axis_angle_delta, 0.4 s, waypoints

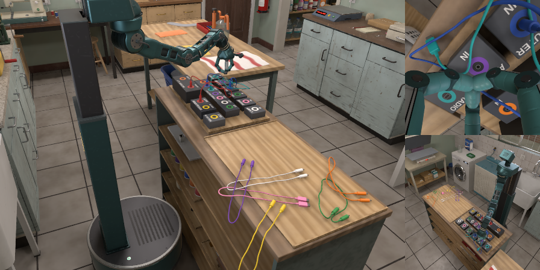R 662 255 983, 0 1 -100, -98 -21 0, 0, tips 0 -6 137, 6 3 138, -7 4 137. Base. Camera -180 -1329 1717, 34 77 -54, 92 -40 1

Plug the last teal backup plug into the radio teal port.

position: -1.9 -0.8 0.8; rotation: 0.32 0.59 -0.74 0.5; gripper: 0.3; thumb: 0.0 -0.8 0.0; index: 0.6 0.4 -0.2; middle: -0.6 0.3 -0.1
base: 0.0 0.0 0.0
